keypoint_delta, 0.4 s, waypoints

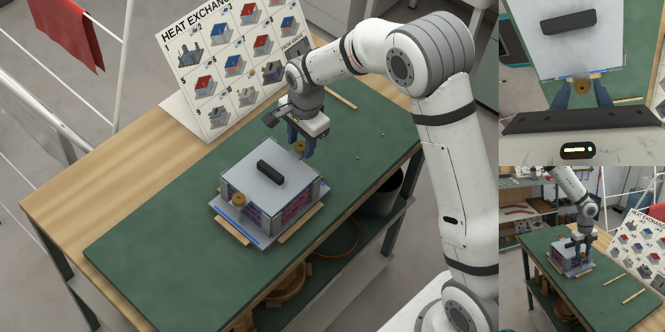R 102 1071 854, 0 100 0, -64 0 77, 42. Base. Camera 2047, -1 80 60, 100 1 0

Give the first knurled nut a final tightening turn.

R500500500482500522518501479 B500500500
